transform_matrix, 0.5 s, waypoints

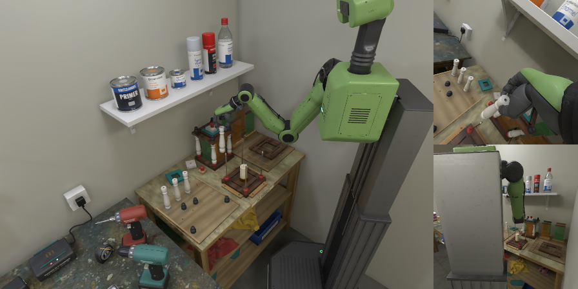R 534 -208 371, 5 0 -100, 98 -21 5, 18, tips 15 30 124, 24 64 126, 5 62 125, -10 37 59. Base. Camera 337 881 1067, 17 -79 -58, -98 -17 -5
matrix: 0.206 0.977 0.047 0.534 0.978 -0.206 -0.004 -0.208 0.005 0.046 -0.999 0.371; gripper: 0.018; thumb: 0.015 0.030 0.124; index: 0.024 0.064 0.126; middle: 0.005 0.062 0.125; ring: -0.010 0.037 0.059
base: 0.000 0.000 0.000

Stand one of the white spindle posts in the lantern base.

matrix: 0.220 0.975 0.025 0.519 0.976 -0.220 -0.006 -0.210 0.000 0.026 -1.000 0.370; gripper: 0.003; thumb: 0.017 0.047 0.119; index: 0.022 0.054 0.122; middle: 0.006 0.055 0.122
